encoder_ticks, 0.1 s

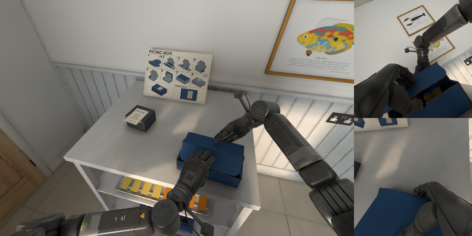R joints 54 24 -41 65 67 -79 60, 570 -115 963, -34 72 -61, 75 -19 -63, 96, tips 15 -12 123, 21 106 124, 4 107 125, -13 107 122, -28 104 102. L joints 29 25 -77 114 -52 -50 89, 415 -69 984, 68 -43 -60, -56 23 -80, 44, tips 15 -17 124, 21 -76 125, 4 -77 125, -13 -77 122, -27 -79 109. Torso joints 391. Base. Head 6 41. Camera 75 8 1492, 76 7 -65, 10 -100 0
2658,2318,1584,2782,2813,1144,2727,96,15,-12,123,21,106,124,4,107,125,-13,107,122,-28,104,102,2380,2337,1173,3340,1453,1475,3060,44,15,-17,124,21,-76,125,4,-77,125,-13,-77,122,-27,-79,109,391,0,0,2048,2112,2509

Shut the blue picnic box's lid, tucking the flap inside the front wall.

2653,2321,1583,2793,2806,1149,2731,96,15,-11,123,21,106,124,4,107,125,-13,107,122,-28,105,102,2366,2331,1179,3306,1401,1499,3107,44,15,-17,124,21,-76,125,3,-76,125,-13,-77,122,-27,-79,109,390,0,0,2048,2110,2509
